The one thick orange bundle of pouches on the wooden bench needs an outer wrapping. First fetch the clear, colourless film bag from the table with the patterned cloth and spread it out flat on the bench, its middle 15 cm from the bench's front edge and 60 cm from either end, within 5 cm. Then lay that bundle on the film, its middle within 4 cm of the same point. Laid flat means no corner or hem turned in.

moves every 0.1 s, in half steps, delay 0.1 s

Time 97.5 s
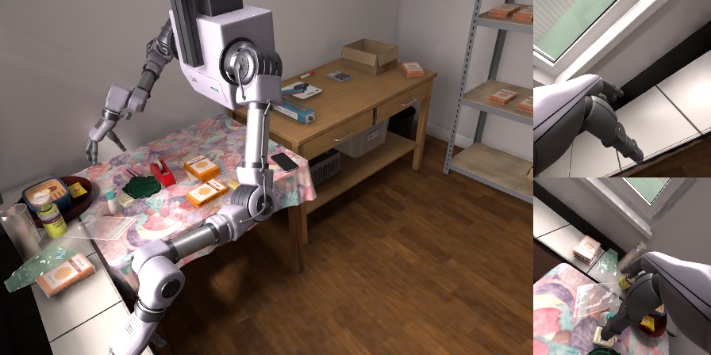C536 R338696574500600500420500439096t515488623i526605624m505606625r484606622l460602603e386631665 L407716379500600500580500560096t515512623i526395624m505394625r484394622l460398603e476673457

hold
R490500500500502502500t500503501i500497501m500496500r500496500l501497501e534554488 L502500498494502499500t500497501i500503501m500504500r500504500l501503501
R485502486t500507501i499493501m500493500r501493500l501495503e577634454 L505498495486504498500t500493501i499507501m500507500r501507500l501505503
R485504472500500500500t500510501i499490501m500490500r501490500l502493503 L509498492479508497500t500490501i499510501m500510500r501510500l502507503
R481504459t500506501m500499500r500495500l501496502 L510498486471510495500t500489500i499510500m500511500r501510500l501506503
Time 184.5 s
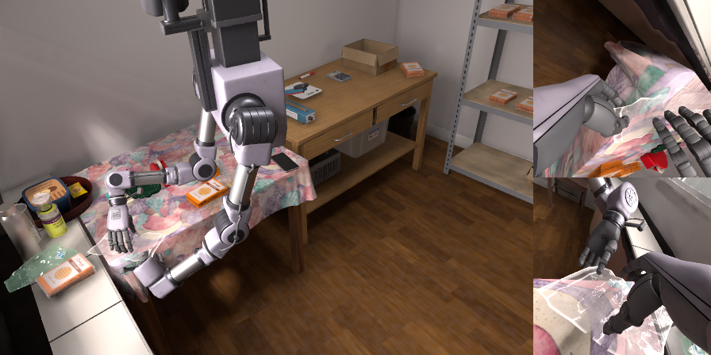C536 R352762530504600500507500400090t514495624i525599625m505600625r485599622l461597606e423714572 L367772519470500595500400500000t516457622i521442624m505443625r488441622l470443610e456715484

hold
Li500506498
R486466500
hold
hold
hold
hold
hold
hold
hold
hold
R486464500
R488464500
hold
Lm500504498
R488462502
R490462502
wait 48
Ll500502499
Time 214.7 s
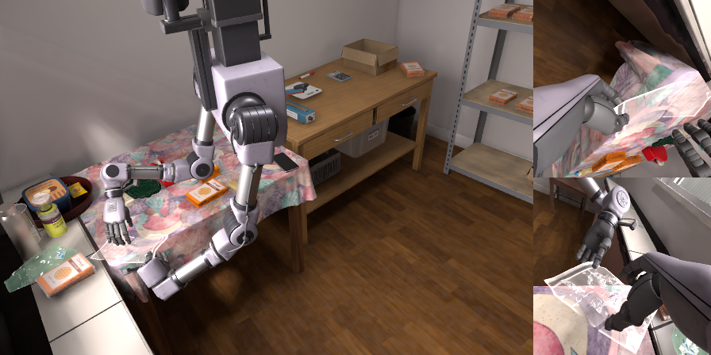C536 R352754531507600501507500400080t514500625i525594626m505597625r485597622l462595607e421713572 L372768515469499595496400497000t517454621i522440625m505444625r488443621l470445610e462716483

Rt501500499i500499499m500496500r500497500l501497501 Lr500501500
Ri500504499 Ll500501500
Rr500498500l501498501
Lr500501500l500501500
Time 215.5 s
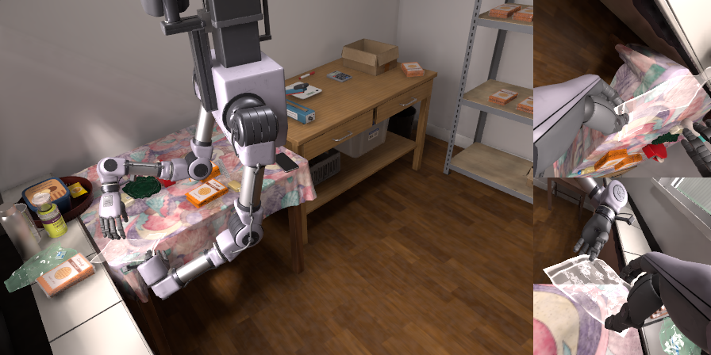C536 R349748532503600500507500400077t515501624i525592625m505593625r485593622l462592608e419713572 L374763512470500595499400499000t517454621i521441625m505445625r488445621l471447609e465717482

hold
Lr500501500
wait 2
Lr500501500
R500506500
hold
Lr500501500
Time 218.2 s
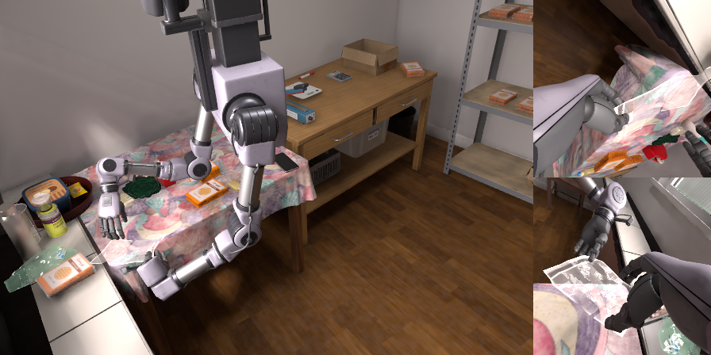C536 R348748532503600500507500400077t515501624i525592625m505593625r485593622l462592608e418713572 L373765512470500595500400499000t517454621i521441625m505445625r489450621l471448609e464717482

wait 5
R496494501 L500496500
R494488501 L498490500
R492484501 L498488500
R492484501 L498488500
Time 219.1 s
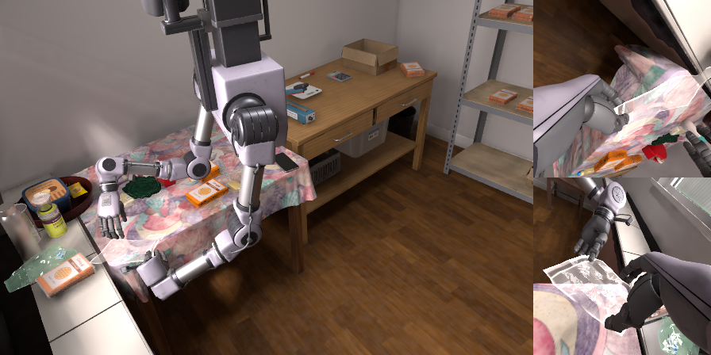C536 R347747532503600500507500400077t515501624i525592625m505593625r485593622l462592608e417713572 L373764512470500595500400499000t517454621i521441625m505445625r489450621l471448609e465717482

R492486501 L498488500
R492486501 L498488500
R492486503 L498488500
R494486503 L498490502
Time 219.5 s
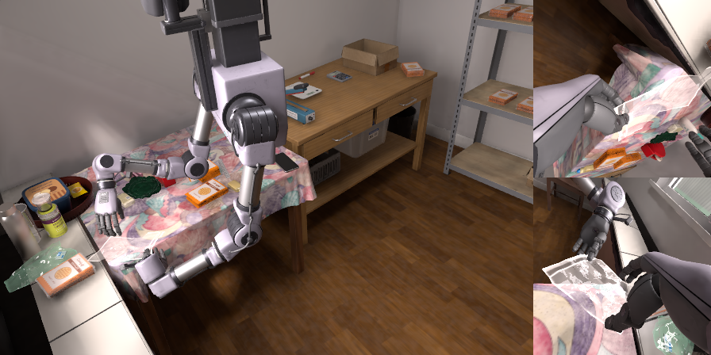C536 R345744532503600500507500400077t515501624i525592625m505593625r485593622l462592608e415712572 L372761512470500595500400500000t517454621i521441625m505445625r489450621l471448609e465717482

R496492501
L500498500
R500500500
hold
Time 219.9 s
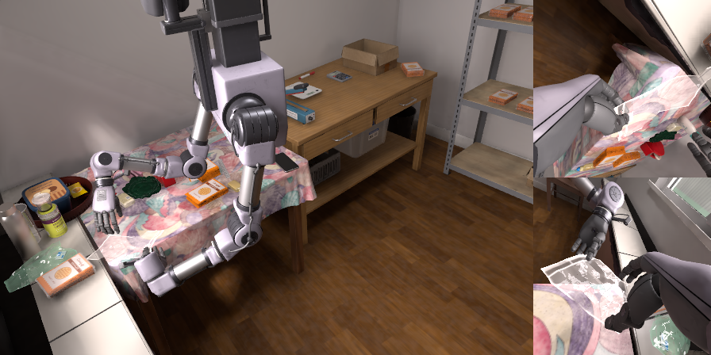C536 R345742532503600500507500400077t515501624i525592625m505593625r485593622l462592608e414712572 L372760512470500595500400499000t517454621i521441625m505445625r489450621l471448609e465717482

hold
Lt500493497
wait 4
L500498500
R500498500
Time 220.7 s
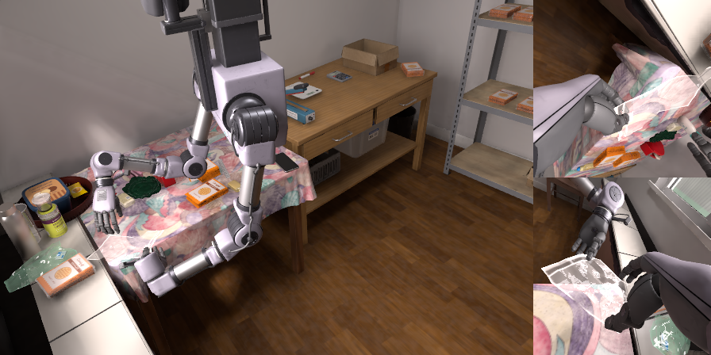C536 R345742533503600500507500400077t515501624i525592625m505593625r485593622l462592608e414712572 L372760512470500595500400499000t517454621i521441625m505445625r489450621l471448609e465717482

hold
hold
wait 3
R496484515500502500500 L498492500
R491466532 L496480501
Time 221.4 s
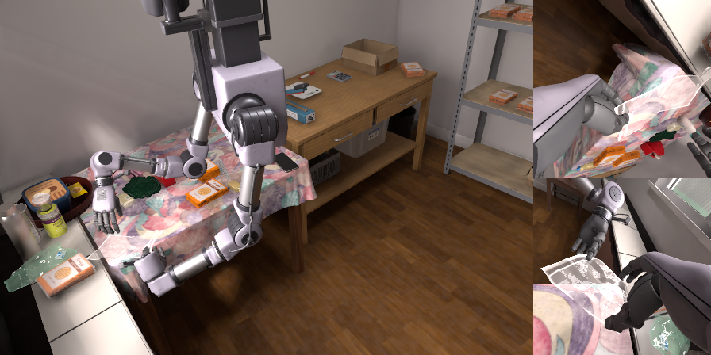C536 R345742533503600500507500400077t515501624i525592625m505593625r485593622l462592608e414712573 L372759512470500595500400499000t517454621i521441625m505445625r489450621l471448609e465717482

R487448553500504502500 L494466503
R486438561500506502500 L495458505
R487432567500506502500 L494448503
R486430569500506502500 L492442503
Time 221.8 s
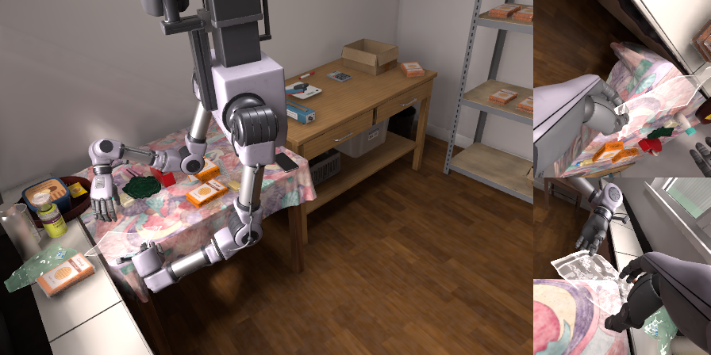C536 R342730543502600501503500400077t515501624i525592625m505593625r485593622l462592608e409711586 L371752513470500595500400500000t517454621i521441625m505445625r489450621l471448609e465717483

R483430568500506500500 L490440504
R483430568498506500500 L490440504
R485434566498506500500 L492442503
R486436563500506500500 L492446503500502502500
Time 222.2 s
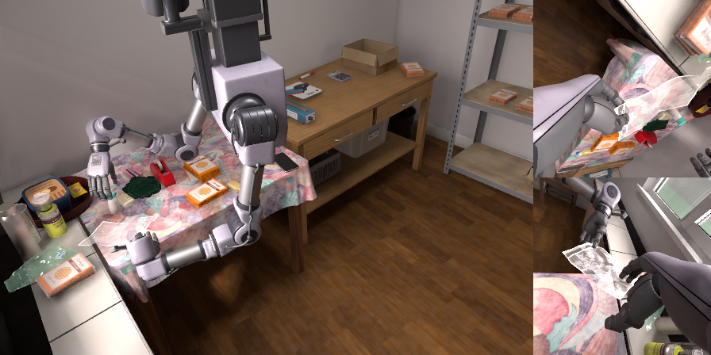C536 R339716557501600500499500400077t515501624i525592625m505593625r485593622l462592608e401705607 L370740513470500595500400500000t517454621i521441625m505445625r489450621l471448609e464717484

R489446553500506502500 L494456503
R492460538 L494466501
R497480519 L498482500500500500500
R499494506
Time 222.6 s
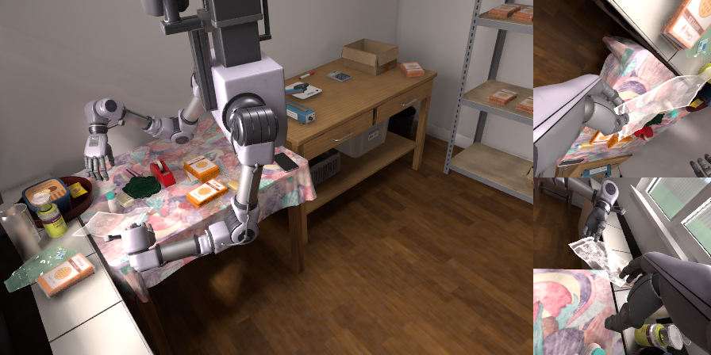C536 R337706567500600500496500400077t515501624i525592625m505593625r485593622l462592608e398698620 L368731514470500595500400500000t517454621i521441625m505445625r489450621l471448609e462716485

hold
hold
hold
hold
hold
